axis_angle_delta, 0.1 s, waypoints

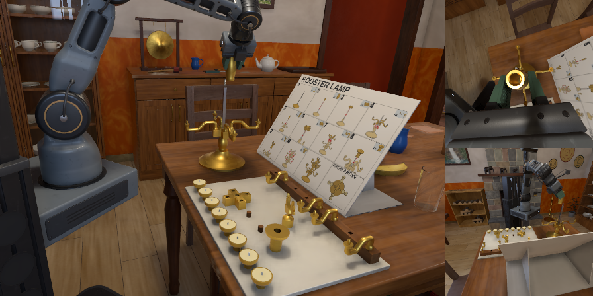R 514 -207 1120, 49 46 -74, 68 -73 0, 34. Base. Camera -406 -669 1211, 83 44 -35, 48 -88 4

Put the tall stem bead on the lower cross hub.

position: 1.5 2.6 0.8; rotation: 0.60 -0.79 -0.12 0.3; gripper: 0.0
base: 0.0 0.0 0.0
